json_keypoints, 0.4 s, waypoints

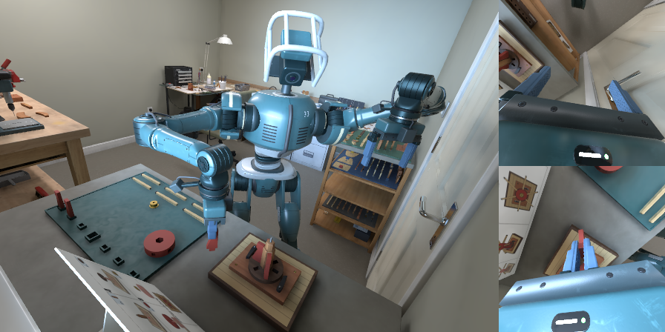R 490 -263 142, -1 0 -100, -99 -10 1, 9. L 399 219 320, 0 0 -100, 0 100 0, 110. Base. Camera 943 -261 575, -88 15 -46, 11 99 10
{"right": {"points": [491.7, -262.5, 261.7, 504.9, -261.4, 141.5, 476.0, -264.5, 141.9]}, "left": {"points": [398.5, 219.3, 439.8, 398.5, 284.4, 319.9, 398.6, 154.4, 319.8]}, "base": [0.0, 0.0, 0.000]}

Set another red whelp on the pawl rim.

{"right": {"points": [532.2, -161.5, 251.7, 541.4, -158.9, 131.7, 522.3, -165.0, 131.7]}, "left": {"points": [398.2, 218.8, 439.9, 398.2, 283.8, 319.9, 398.3, 153.8, 319.9]}, "base": [-0.3, 0.1, 0.000]}
